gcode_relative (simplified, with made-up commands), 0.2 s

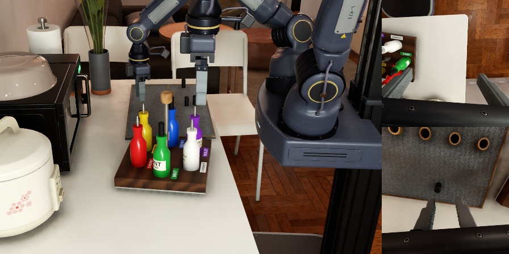R 556 -185 851, 0 0 -100, -34 94 0, 34. L 349 383 1110, 0 0 -100, 0 100 0, 110. Base. Camera 349 1308 1474, 2 -90 -44, -100 -3 2

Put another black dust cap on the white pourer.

T1 G91 G1 X1.6 Y-13.0 Z-19.7 A0.1 B0.2 C-0.1 S33.6
